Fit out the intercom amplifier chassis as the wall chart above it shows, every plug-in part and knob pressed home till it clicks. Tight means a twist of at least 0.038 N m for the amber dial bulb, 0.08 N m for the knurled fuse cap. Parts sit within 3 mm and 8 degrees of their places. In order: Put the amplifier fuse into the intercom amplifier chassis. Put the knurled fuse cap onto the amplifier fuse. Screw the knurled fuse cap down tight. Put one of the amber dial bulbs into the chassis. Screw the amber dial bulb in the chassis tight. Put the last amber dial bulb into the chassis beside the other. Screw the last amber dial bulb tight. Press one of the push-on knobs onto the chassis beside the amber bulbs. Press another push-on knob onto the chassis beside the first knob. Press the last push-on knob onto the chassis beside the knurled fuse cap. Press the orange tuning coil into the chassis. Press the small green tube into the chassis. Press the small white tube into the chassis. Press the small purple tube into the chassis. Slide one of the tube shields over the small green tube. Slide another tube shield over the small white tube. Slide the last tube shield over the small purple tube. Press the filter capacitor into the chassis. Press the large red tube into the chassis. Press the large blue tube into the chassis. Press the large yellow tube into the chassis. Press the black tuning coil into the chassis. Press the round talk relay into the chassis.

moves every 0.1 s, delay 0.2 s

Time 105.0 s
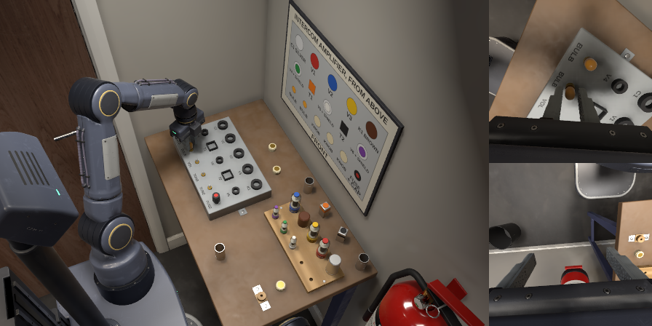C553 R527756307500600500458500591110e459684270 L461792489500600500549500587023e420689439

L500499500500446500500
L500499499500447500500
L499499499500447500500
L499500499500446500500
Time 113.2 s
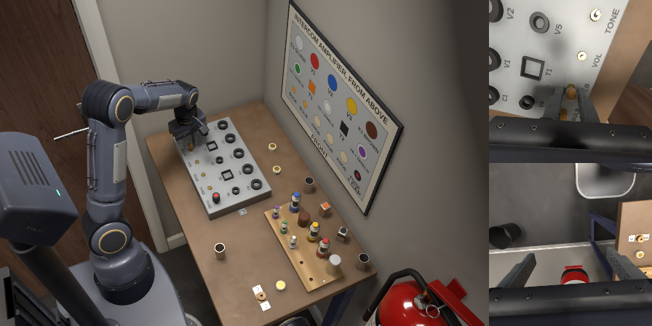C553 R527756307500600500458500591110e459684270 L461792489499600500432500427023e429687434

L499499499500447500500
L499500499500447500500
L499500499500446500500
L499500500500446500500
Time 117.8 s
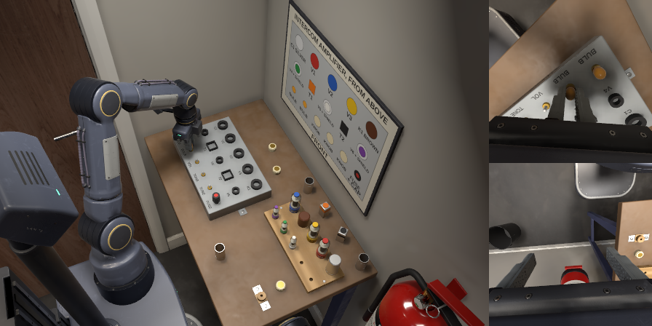C553 R527756307500600500458500591110e459684270 L461793489500600500543500590014e420689439

L499499500500518500500
hold
hold
L499499500501500500513
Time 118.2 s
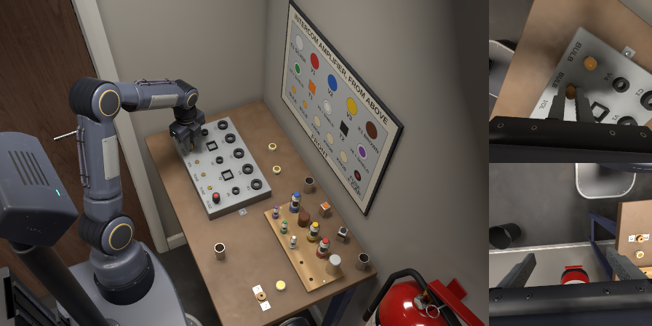C553 R527756306500600500458500591110e459684270 L461793489500600499565501576014e420689439

hold
hold
hold
hold
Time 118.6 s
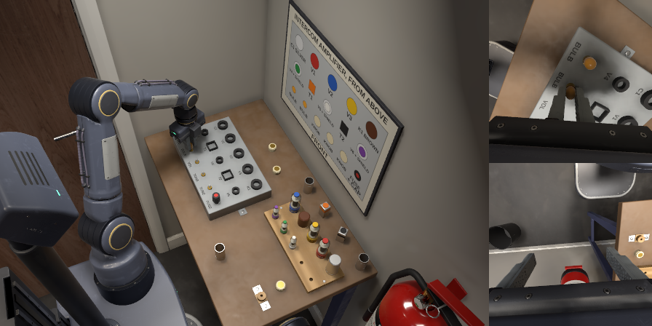C553 R527756306500600500458500591110e459684270 L461793489500600500565500576014e420689439

hold
L499499499
L499495499
L500490499
L501484499500498499500
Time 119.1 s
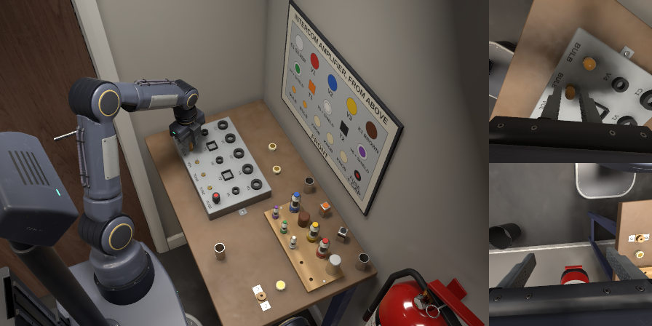C553 R527756307500600500458500591110e459684270 L461792489500600500565500576027e419689439

L503480500500494499518
L512482501500489500500
L524488503500484500500
L536495505500482500500
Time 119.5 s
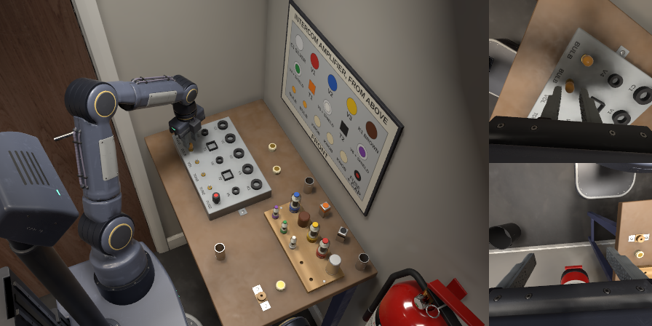C553 R527756307500600500458500591110e459684270 L462786489500600500560499580027e418688437

L543499506500481500500
L546503506500482500500
L547505506500482500500
L547506505500481499500
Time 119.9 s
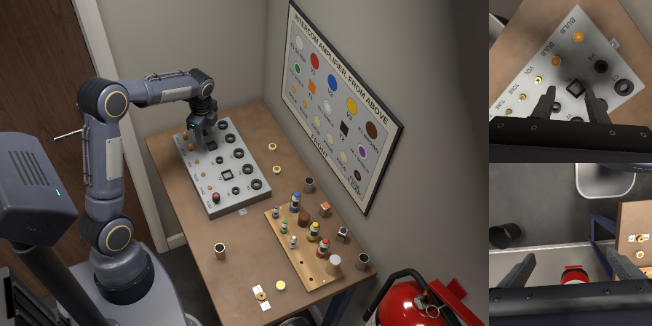C553 R527756307500600500458500591110e459684270 L478784491500600500538500593045e429692442

L548506506500481499500
L546507506500482500500
L547508506500481500500
L546510506501481499500
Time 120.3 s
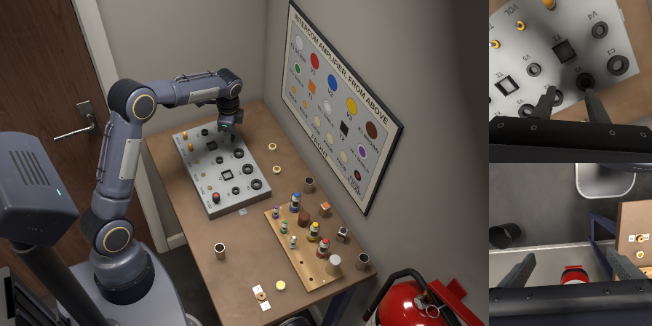C553 R527756306500600500458500591110e459684270 L498787494500600500511500599045e444701447

L546511506501481499500
L542513506500482500500
L537514505500482500500
L529516504500482499500
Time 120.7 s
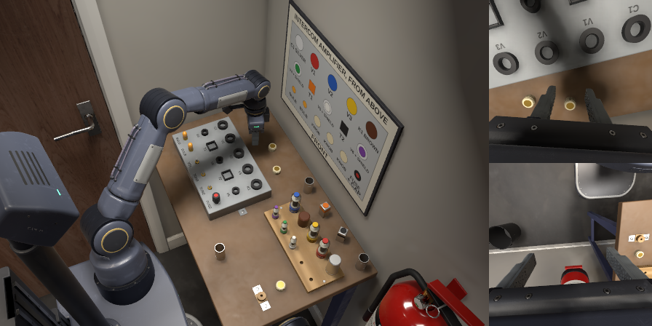C553 R527756306500600500458500591110e459684270 L517791497500600500484500599045e460713449

L519516502501483499500
L509513501501489499500
L503509500
L500504500500499500500
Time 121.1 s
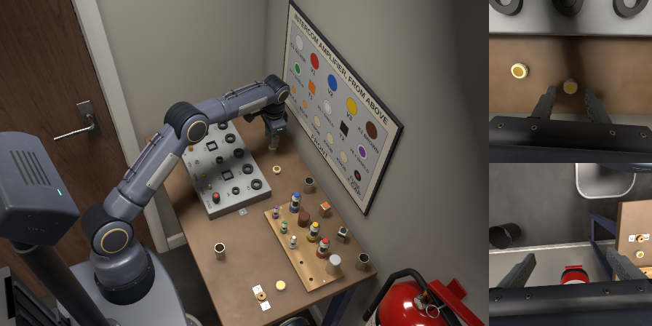C553 R527756307500600500458500591110e459684270 L528798498500600500460500592045e469723450

hold
hold
hold
hold
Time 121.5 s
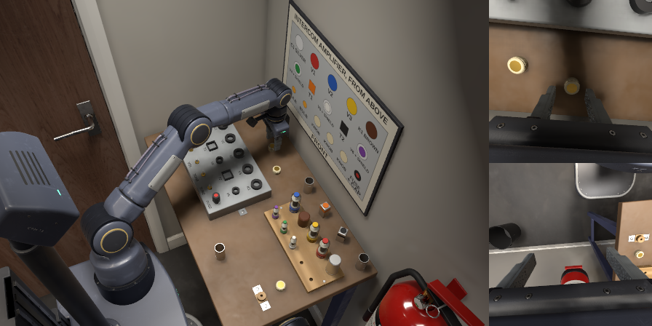C553 R527756306500600500458500591110e459684270 L529800498500600500458500591045e469724450

hold
L498502501
L497507501
L498513501
L499516500
L499514500
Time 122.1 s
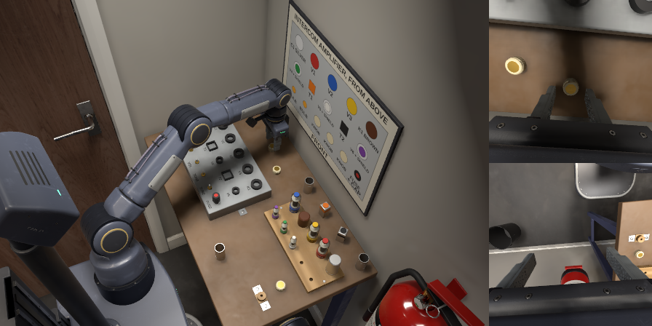C553 R527756306500600500458500591110e459684270 L528802499500600500459500591045e469725451

L499509499
hold
hold
L499499500500500500460
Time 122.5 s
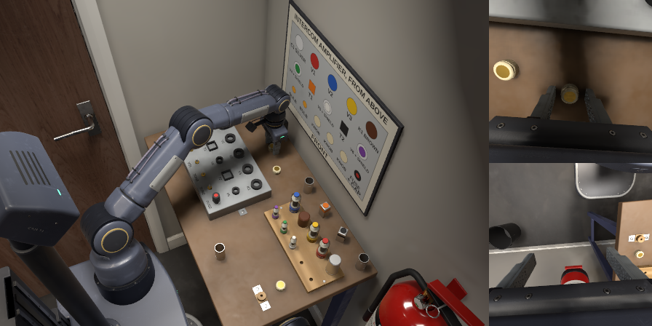C553 R527756307500600500458500591110e459684270 L528807499500600500459500591045e470727451

L499499500500500500460
L499499499500500499460
hold
L499499499500500500460
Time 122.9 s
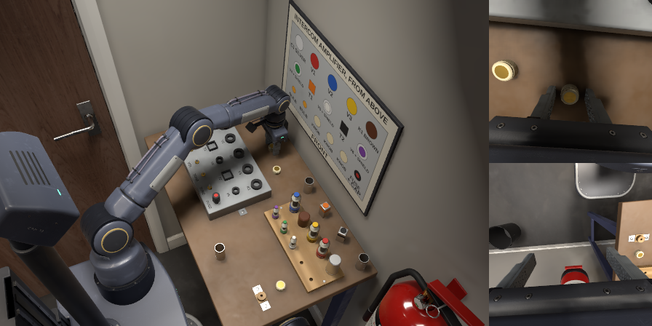C553 R527756306500600500458500591110e459684270 L528807499500600500459500591041e470726451

hold
L499499500
L499493500
L498486499
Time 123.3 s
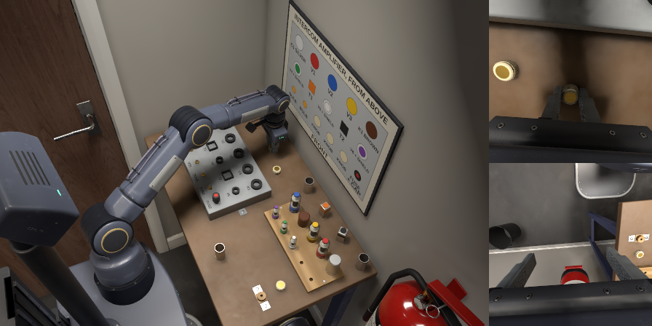C553 R527756306500600500458500591110e459684270 L528807499500600500459500591026e470726451

L492475496
L485469494
L474467491
L464470487
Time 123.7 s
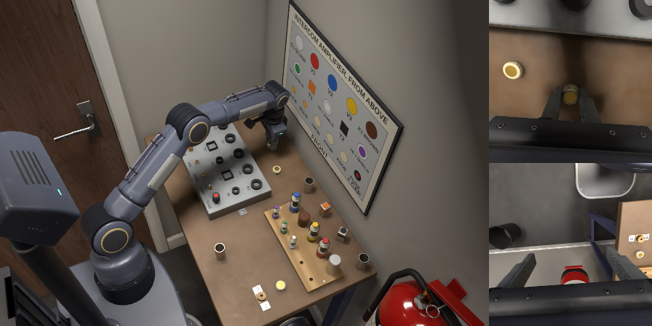C553 R527756306500600500458500591110e459684270 L525798498500600500459500591026e466720450

L456473483
L451478481
L447482480
L445485480
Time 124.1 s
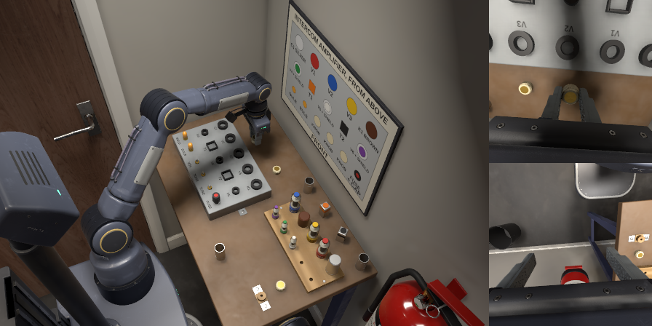C553 R527756306500600500458500591110e459684270 L509788491501600500459500591026e451702445

L446487479
L446490480
L445494480
L448499481
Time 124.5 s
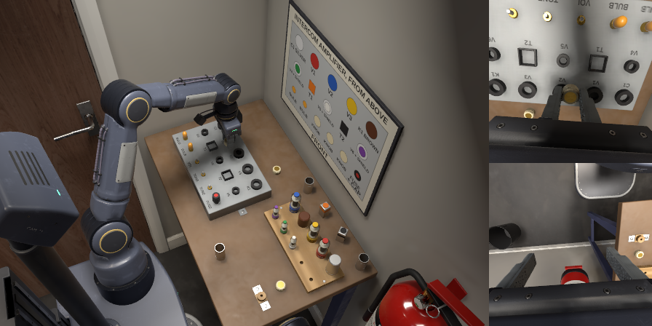C553 R527756306500600500458500591110e459684270 L486782483501600500459500591026e432690437

L457506484
L469512488
L483514494
L492511497
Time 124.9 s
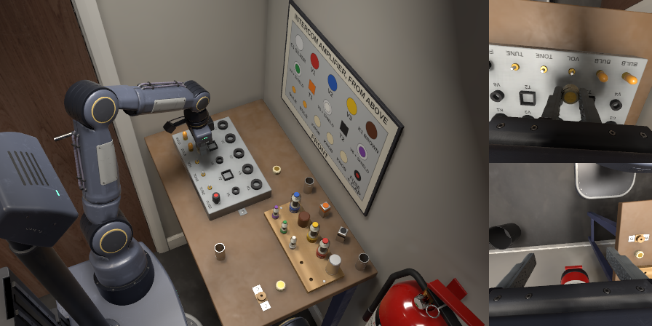C553 R527756306500600500458500591110e459684270 L468785477500600500459500591026e419685431

L498506499
hold
hold
hold
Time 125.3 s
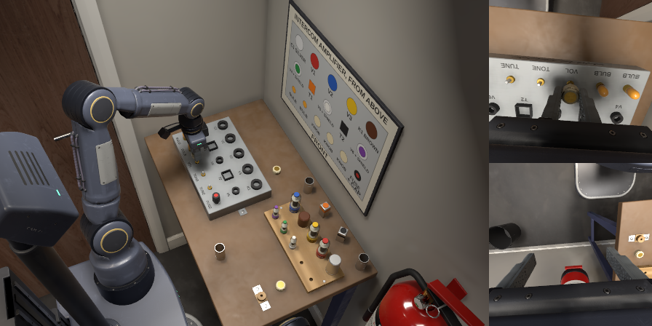C553 R527756307500600500458500591110e459684270 L466788476500600500459500591026e419685432

L499502499
L499506499
L499508499
L500507500
L500506500
